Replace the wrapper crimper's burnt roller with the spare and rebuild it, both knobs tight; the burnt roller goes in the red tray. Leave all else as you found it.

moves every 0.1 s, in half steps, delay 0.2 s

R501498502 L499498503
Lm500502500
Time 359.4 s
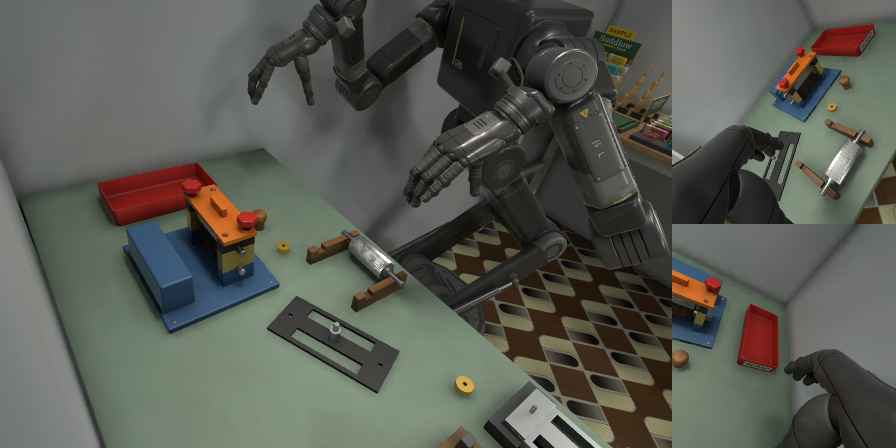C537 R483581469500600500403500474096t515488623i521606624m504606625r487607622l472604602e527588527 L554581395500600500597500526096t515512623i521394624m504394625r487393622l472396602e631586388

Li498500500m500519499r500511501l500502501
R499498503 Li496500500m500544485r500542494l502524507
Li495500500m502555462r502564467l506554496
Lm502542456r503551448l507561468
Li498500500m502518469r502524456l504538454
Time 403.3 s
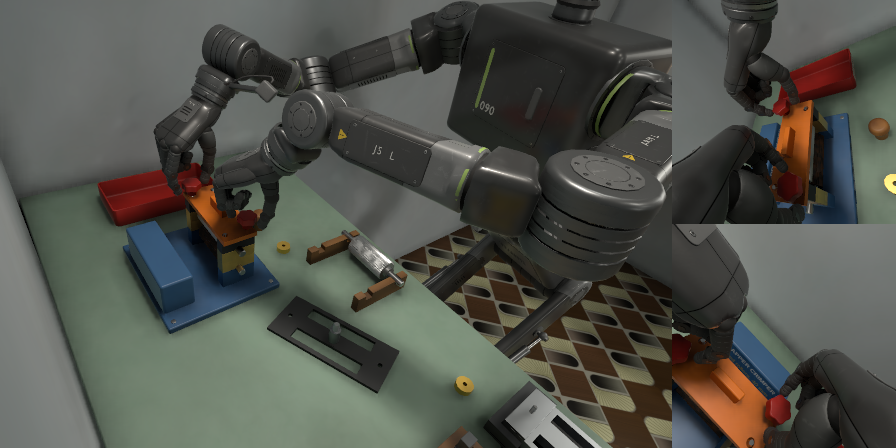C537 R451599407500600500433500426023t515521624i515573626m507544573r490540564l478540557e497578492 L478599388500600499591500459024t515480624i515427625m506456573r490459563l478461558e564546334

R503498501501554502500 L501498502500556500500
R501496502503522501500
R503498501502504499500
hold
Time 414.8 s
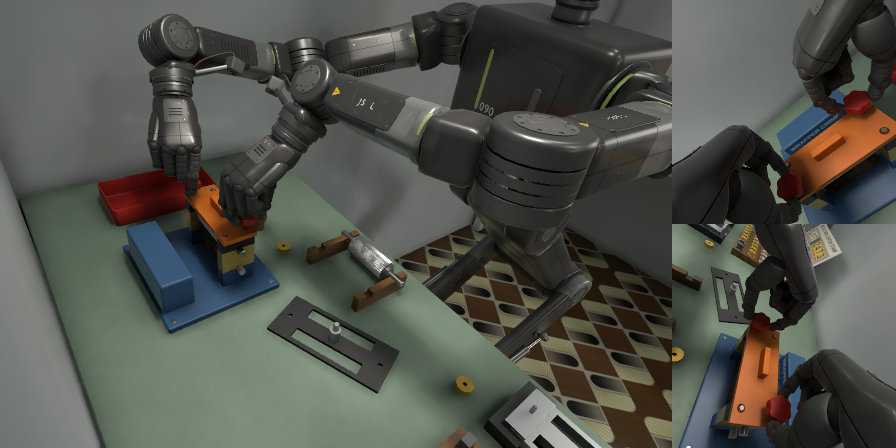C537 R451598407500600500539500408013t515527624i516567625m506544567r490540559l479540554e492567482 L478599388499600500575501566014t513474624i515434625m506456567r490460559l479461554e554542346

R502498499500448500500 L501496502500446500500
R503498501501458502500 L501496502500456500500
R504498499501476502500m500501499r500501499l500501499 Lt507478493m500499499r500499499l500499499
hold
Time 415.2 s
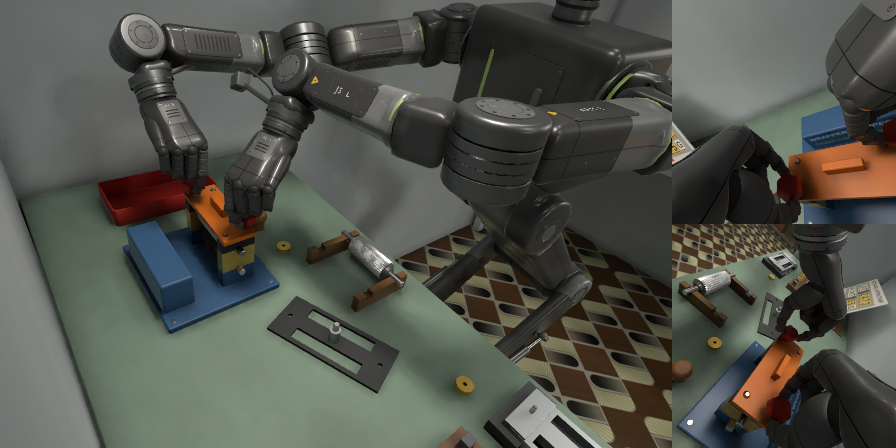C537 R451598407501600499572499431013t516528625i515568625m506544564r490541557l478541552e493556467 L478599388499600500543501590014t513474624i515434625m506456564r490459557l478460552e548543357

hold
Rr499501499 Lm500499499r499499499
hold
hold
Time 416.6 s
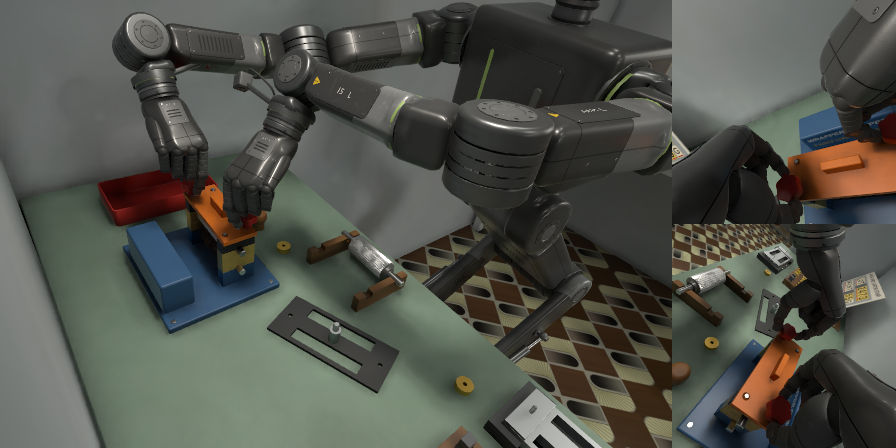C537 R451598407500600501561501421016t514526625i515569626m506545563r490543556l478542551e492558469 L478598388499600500556501583017t515476624i515433625m506455562r490458556l478459551e549543356

R503498501499604498500t501494500i500504500m500500501r500500501l500500501 L504498499500604500500t499504500i500495500m500500501r500500501l500500501
R504498499499612498500i500505499m500499505r500500503l501498503e518548568 L503498498500612500500t500503500m500501505r500500503l500501503e551498433
R506496498498610501500t500497500i500503500m500498507r500499503l501497504e522548539 L504500499500612500500m500502507r500501504e544494448
R503496498498600501500i501500500m500499508r500498507l501497504 L503498498500602500500t501500500i500499500m500502507r500501507l501502506
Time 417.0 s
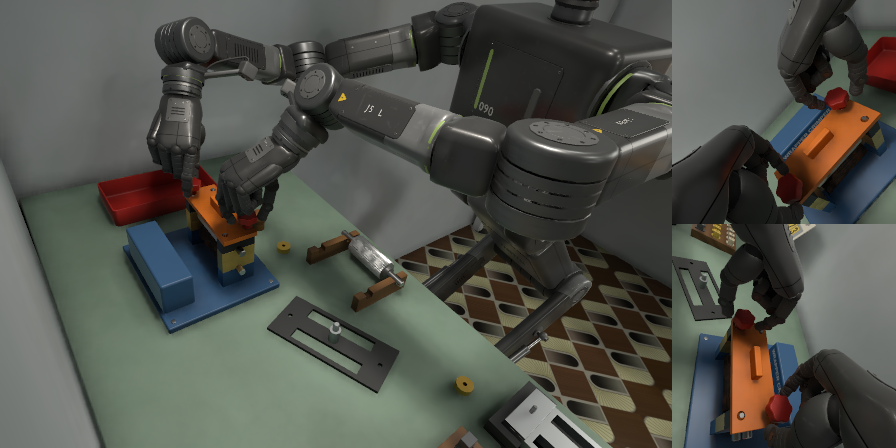C537 R451599407500600501499501400022t515522625i515573626m506545564r490542557l478542552e493570488 L478598389499600500595501531022t514479624i515429625m506455563r490458557l478459551e557542342

R502496499498588501500i500498500m500500506l500499505 L502496499501588502500m500500506l500500503
R502498499500580500500r500500504l500501503 L500496500503582501500m500500505r500500504l500500503
R503498498500578500500m500500502r500500502l500501503 L502498499502580499500m500500502r500500502l500500502
R503498498500578500500r500500502 L502496499500578500500m500500502r500500502
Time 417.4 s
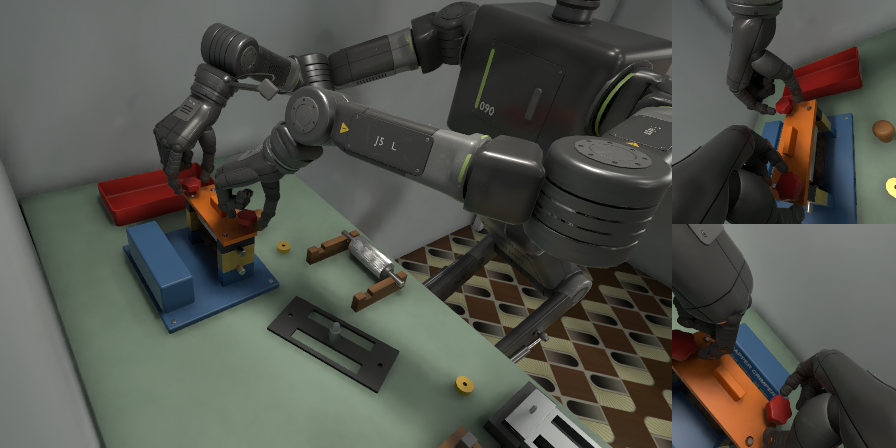C537 R451598407500600500436500423023t515520625i515573625m506543573r490540564l478538557e496577494 L478599388499600499593500464023t515480624i515427625m506457572r490459564l478460557e564542334

R502498499500576500500 L503498501501574502500
R503498501500554500500 L503498501501554502500l501500501e484538523
R503496501502524499500
L503498501500506500500
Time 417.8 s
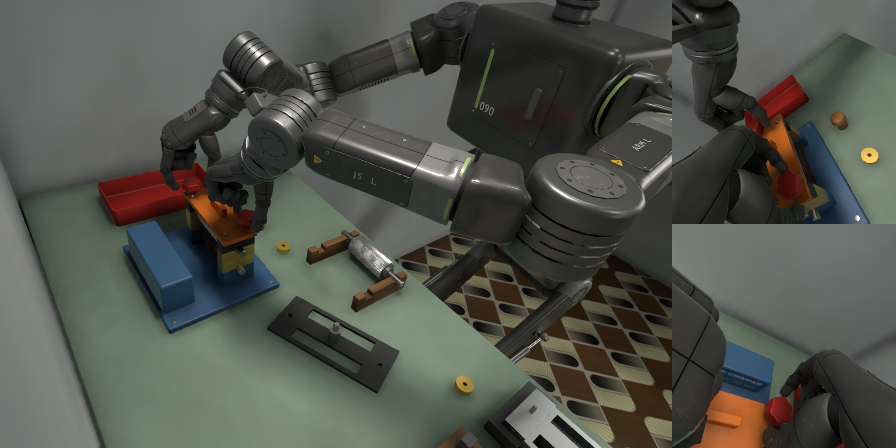C537 R451598407500600499406499466023t515520625i515573625m506543574r490541566l478539559e498579487 L478598388499600500562501422023t515480624i515427625m506457574r490459566l478460559e562548336

L501496502
hold
hold
hold
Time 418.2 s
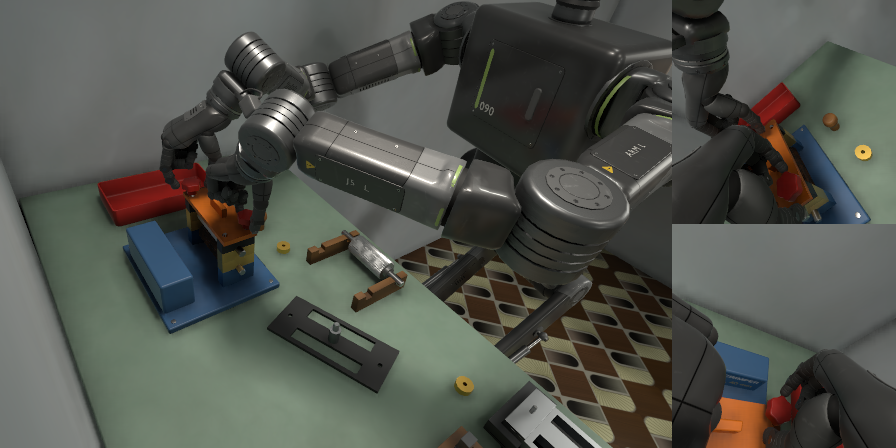C537 R452598407500600500404500471023t515520625i515573625m506543574r490541566l478539560e498579485 L478598388499600500558501418023t515480624i515427625m506457574r490459566l479460559e561551337

hold
R500498500 L503498501
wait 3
R503498501500490500500t499506499i500496500 L502498499500488500500t500495500i500505500
R503498501500474500500t500512499i501490500 L502498499500474500500t500490500i500510500
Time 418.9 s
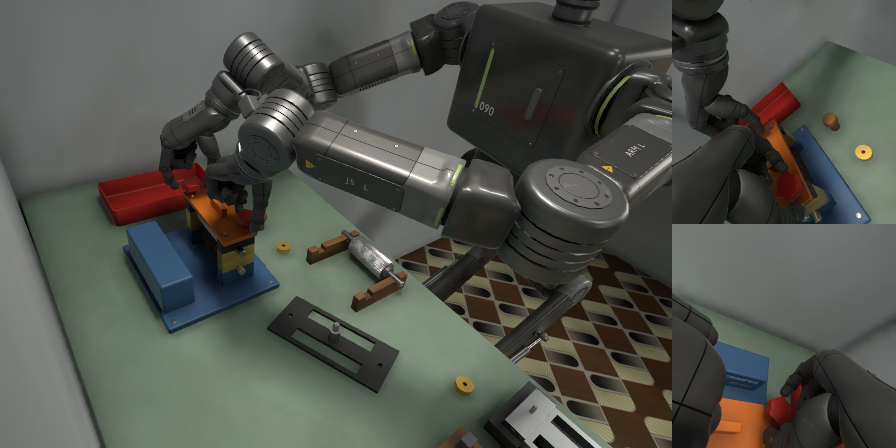C537 R451598407500600500404500471023t515520625i515573625m506543574r490541566l478539560e498579485 L478598388499600500558501418023t515480624i515427625m506457574r490459566l479460559e561551338

R503498501500450500500t500513499i501488500 L503496501500450500500t500488500i500512500
R503496501498432501500t500503500 L503496501500432500500i500507500
R501498502498422501500t500507498i501493498r500500499l501500499 L503498501501422502500t502493498i501508497m500500499r500500499
R500498500500418500500t501515495i502485494m500500497r500500497l501500497 L503500501501418502500t503485495i503516494m500500497r500500497l500500498e502482496
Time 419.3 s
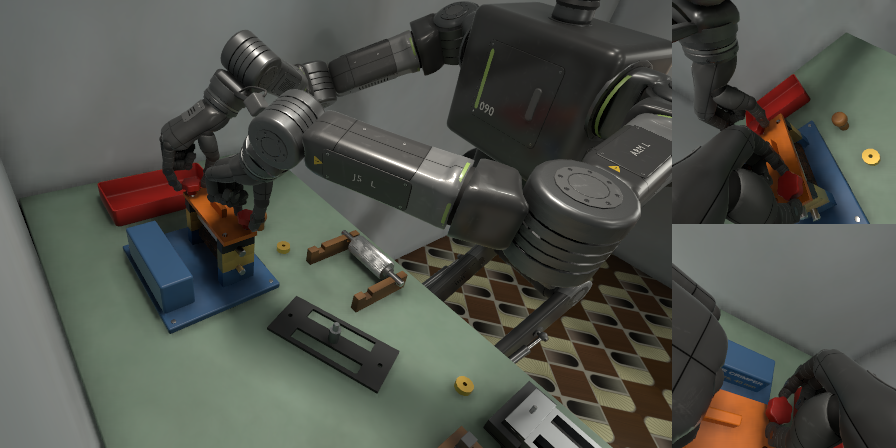C537 R451598407500600500411501454015t515526625i515568626m507543574r490541566l478539560e497579488 L478598388500600500572500430015t514474625i515432626m506457574r490459566l479460559e563549335

R502498499500418500500t501521493i503479492 L503498501500418500500t504479493i504522492
R503496501500414500500i503480493m500500497r500500497 L501498502502414499500i503521493m500500497r500500497l501500497
R501496502499404498500t501522493i504479493m500500497r500500497l501500498 L501496502503404501500t504478493i503522493m500500497r500500497
R501496502499394498500m500500497l501501498 L501496502501392502500m500500497l501499498e454496553
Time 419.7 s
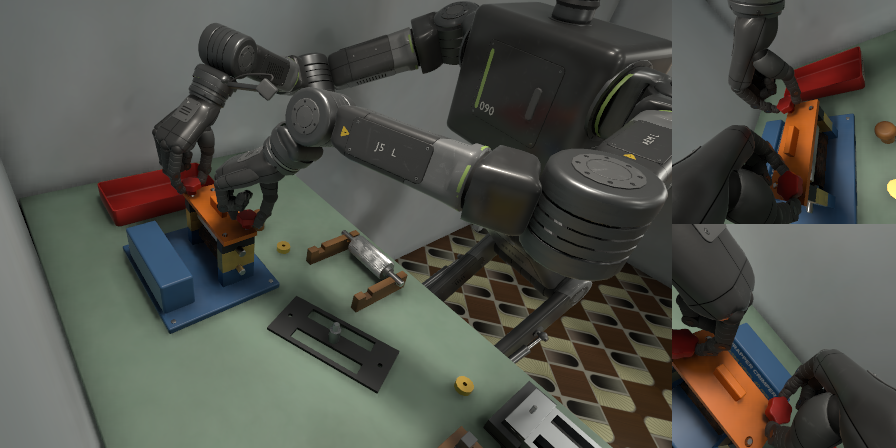C537 R451599407500600501450501413014t516526624i515567625m507543572r490541563l479539557e496576493 L478599388499600500598500479013t514473624i516433625m506457572r490459564l479460558e564545334

R503496501497390499500m500500497r500500497l501501498 L501496502500388500500m500500497r500500497l500500498
R503496501498394501500t500521494m500500497l500500498 L501496502500394500500
R502496499498412501500m500500497r500501497l500500498 L501496502500412500500t506477493m500500497r500499497l500500498e455502572
R502496499500432500500 L501496502499430498500
